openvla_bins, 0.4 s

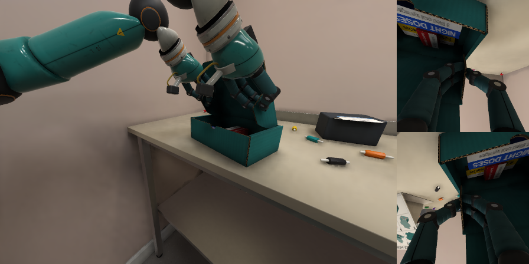R 129 -59 281, 62 54 58, -45 -37 82, 0, tips 0 -10 144, 12 5 146, -12 5 146. L 25 -103 420, 51 50 70, -75 -14 65, 0, tips 0 9 144, 12 -5 146, -12 -6 146. Base. Head 22 19. Camera 162, 0 -95 -32

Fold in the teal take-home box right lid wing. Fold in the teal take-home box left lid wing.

124 141 129 131 130 126 1 128 128 128 128 128 128 128 128 128 123 140 128 129 129 126 0 128 128 128 128 128 128 128 128 128 128 128 128 128 128
